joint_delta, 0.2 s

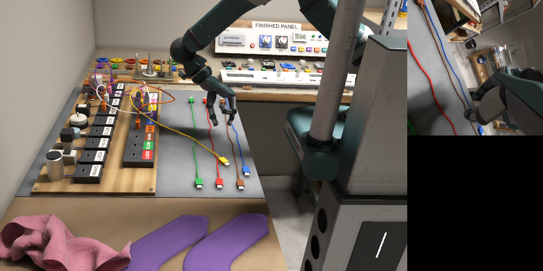R joints -67 42 94 89 141, 206 363 65, -44 -6 -90, 12 -99 1, 14, tips 15 26 124, 15 67 126, 7 44 74. Torso joints 626. Base. Camera -839 521 608, 87 -9 -49, -6 -100 6

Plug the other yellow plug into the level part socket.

R432487527489483500t500501500i500499500m500500500 B500500500
